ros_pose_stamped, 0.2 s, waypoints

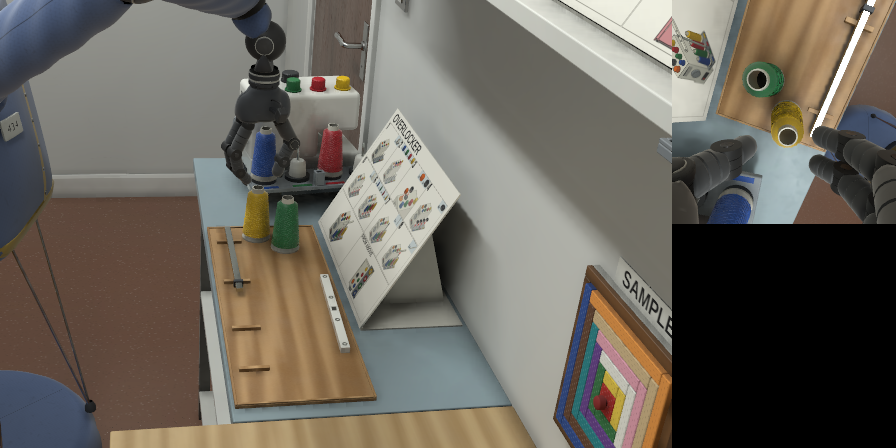R 641 -27 156, 0 0 -100, -87 -49 0, 52, tips 0 -38 177, 15 36 178, -15 36 178. Base. Camera 785 -1751 905, 1 90 -45, 100 3 8
pose: {position: {x: 0.6407, y: -0.0274, z: 0.1558}, orientation: {x: -0.864, y: 0.503, z: -0.001, w: 0.002}}
gripper: {position: 0.0520}
thumb: {thumb_x: 0.0000, thumb_y: -0.0381, thumb_z: 0.1767}
index: {index_x: 0.0152, index_y: 0.0364, index_z: 0.1777}
middle: {middle_x: -0.0152, middle_y: 0.0363, middle_z: 0.1777}
base: {forward: 0.0000, left: 0.0000, turn_left: 0.000}

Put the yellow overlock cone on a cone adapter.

pose: {position: {x: 0.6385, y: -0.0296, z: 0.1545}, orientation: {x: -0.864, y: 0.504, z: 0.003, w: -0.001}}
thumb: {thumb_x: 0.0000, thumb_y: -0.0381, thumb_z: 0.1768}
index: {index_x: 0.0152, index_y: 0.0365, index_z: 0.1777}
middle: {middle_x: -0.0152, middle_y: 0.0371, middle_z: 0.1776}
base: {forward: -0.0001, left: -0.0001, turn_left: 0.000}
